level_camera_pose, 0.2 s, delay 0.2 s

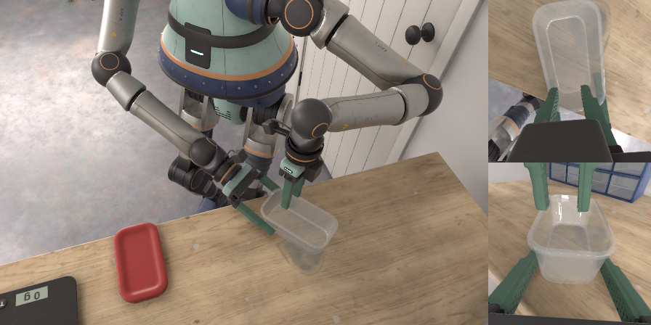R 82 790 443, 77 31 -56, -59 0 -81, 76. L 100 717 447, -5 100 -7, -63 -8 -77, 30. Camera 807, 0 80 60, 100 0 0
R520697361577531444441500419076 L525679362495600493437492423030

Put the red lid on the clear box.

R520698361577531444441500419067 L503679358497600493426493433030
